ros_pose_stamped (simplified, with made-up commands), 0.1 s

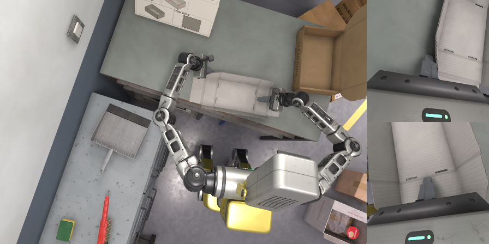R 455 -92 18, 7 63 -77, 100 -9 1, 0. L 566 181 32, 1 -64 -77, -100 -1 -1, 0. Base. Camera 197 297 1256, 7 0 -100, 11 -99 1
right_pose: {position: {x: 0.4547, y: -0.0920, z: 0.0180}, orientation: {x: -0.694, y: -0.636, z: -0.254, w: 0.224}}
right_gripper: {position: 0.0000}
left_pose: {position: {x: 0.5665, y: 0.1809, z: 0.0319}, orientation: {x: 0.667, y: -0.662, z: 0.245, w: 0.237}}
left_gripper: {position: 0.0000}
base: {forward: 0.0000, left: 0.0000, turn_left: 0.000}

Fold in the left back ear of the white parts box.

right_pose: {position: {x: 0.4531, y: -0.0940, z: 0.0003}, orientation: {x: -0.699, y: -0.637, z: -0.240, w: 0.220}}
left_pose: {position: {x: 0.5408, y: 0.1747, z: 0.0428}, orientation: {x: 0.657, y: -0.672, z: 0.239, w: 0.244}}
left_gripper: {position: 0.0001}
